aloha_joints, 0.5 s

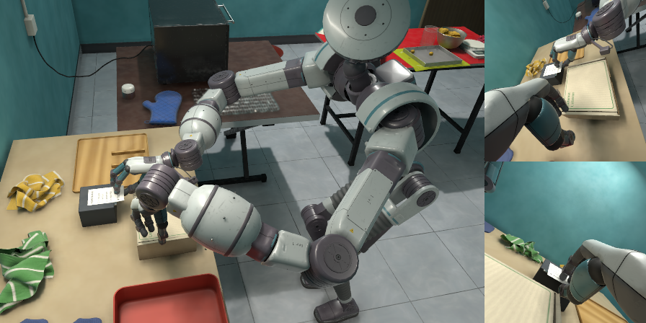R joints 98 29 -82 98 -8 -67 86, 912 6 85, 64 1 -77, 77 1 64, 9, tips 21 43 153, 30 70 154, 6 73 154. L joints 95 44 -47 86 80 -86 -27, 816 273 143, -9 15 -98, -51 84 17, 45, tips 21 -25 153, 30 -91 155, 6 -91 155. Torso joints 362. Base. Camera 803 1108 1047, -21 -76 -62, -97 22 5
[1.654, 0.777, -0.815, 1.496, 1.405, -1.509, -0.467, 0.38, 0.021, -0.025, 0.153, 0.030, -0.091, 0.155, 0.006, -0.091, 0.155, 1.704, 0.510, -1.436, 1.708, -0.137, -1.165, 1.506, 0.07, 0.021, 0.043, 0.153, 0.030, 0.070, 0.154, 0.006, 0.073, 0.154, 0.362, 0.000, 0.000, 0.000]

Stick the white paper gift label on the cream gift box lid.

[1.654, 0.776, -0.815, 1.495, 1.405, -1.509, -0.468, 0.38, 0.022, -0.026, 0.153, 0.030, -0.091, 0.154, 0.006, -0.090, 0.155, 1.670, 0.512, -1.436, 1.711, -0.308, -1.160, 1.573, 0.00, 0.022, 0.050, 0.151, 0.030, 0.064, 0.153, 0.006, 0.070, 0.153, 0.362, 0.000, 0.000, 0.000]
